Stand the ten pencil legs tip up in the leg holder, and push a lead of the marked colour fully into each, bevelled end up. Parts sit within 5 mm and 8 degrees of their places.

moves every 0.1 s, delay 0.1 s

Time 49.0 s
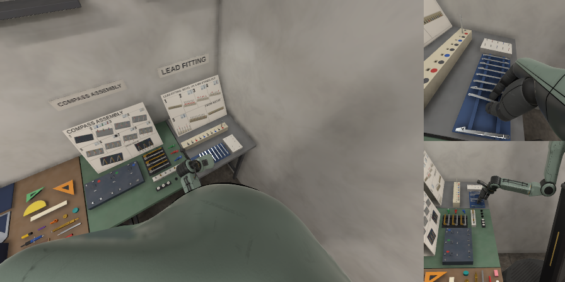C556 R483714358481591536593506536000t520543649i522569650m508552589r487548579e501662244 E514556

Rt500505500i501494500
Rt500503499i501496499
Rt500507497i501493497m500500498r500500498
Rt501510496i502490496m500499496r500500496
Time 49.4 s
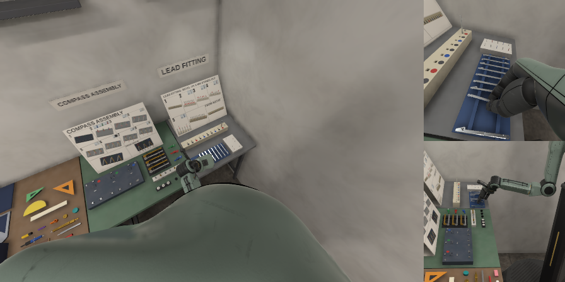C556 R483713358481591536593506536000t520546649i522566651m508552589r487548579e501662244 E514556

R499501500i501491496
R499494500i501493496m500500496r500500496
R499488501501497499500i501494497m500500496r500500497
R498484502502492497500t502509497i501496497m500500496r500500497
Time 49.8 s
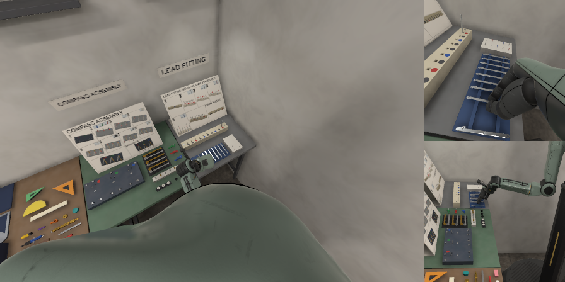C556 R483713357480591535593506536000t519545649i522564651m508552585r487549575e501662243 E514556

R497484503502485494500t501505499i500497499m500500496r500501497
R496486505503478491500t501503499m500501497
R494487507503473489500i501494498m500501499r500502499
R493486508504472489500t501505499i501493498r500501499
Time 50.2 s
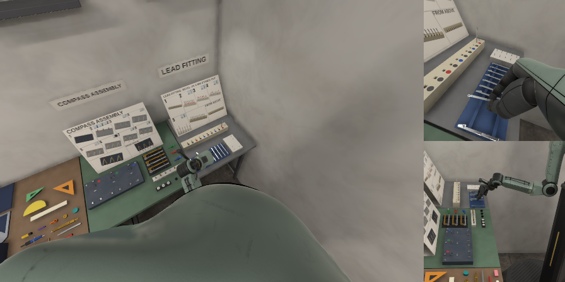C556 R481706359481592534583497555000t519547648i522567651m508552580r487549571e502662240 E514556

R494487507505472489500t501507498i501493497m500501499r500501499
R494488506505473489500i501492497m500501498r500501498
R494488506504475490500t502509497i502490497m500501497r500501498
R495490505504476492500t502509497i502490497
